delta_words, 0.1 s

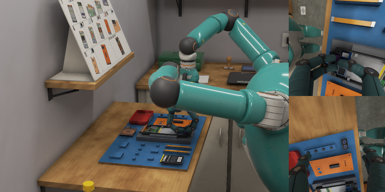R 162 621 1843, 0 100 0, 91 0 -40, 126, tips 0 -75 146, 12 74 147, -12 74 147. L 137 663 1636, 23 97 -6, -96 24 12, 0, tips 0 10 129, 12 -10 131, -12 -5 129. Base. Camera 1602, -1 30 95, 100 2 0

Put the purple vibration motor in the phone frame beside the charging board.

Rt500500500i500500500m500500500 L down 1 close 1t500497498i500504497m500500500 B500500500
